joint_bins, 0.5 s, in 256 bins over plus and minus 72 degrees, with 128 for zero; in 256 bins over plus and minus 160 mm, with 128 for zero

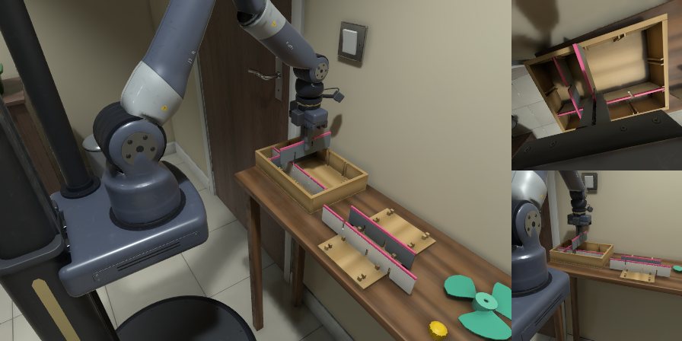R joints -4 43 88 0 49 4, 522 31 106, 0 0 -100, 0 -100 0, 3. Torso joints 552. Base. Camera -13 -619 590, 41 72 -56, 86 -51 -3

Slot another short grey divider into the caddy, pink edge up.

128 132 128 128 124 128 0 128 128 128 128
